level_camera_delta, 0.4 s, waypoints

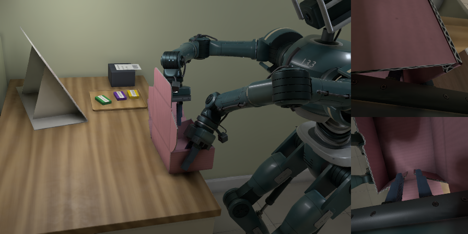R 36 588 1166, 9 96 -26, -94 0 -33, 26. L 69 630 974, -45 80 -41, 29 -30 -91, 25. Base. Camera 1464, 3 44 90, 100 -7 0

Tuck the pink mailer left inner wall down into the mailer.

R500518504503500499503 L498514496497499500495 B500500500
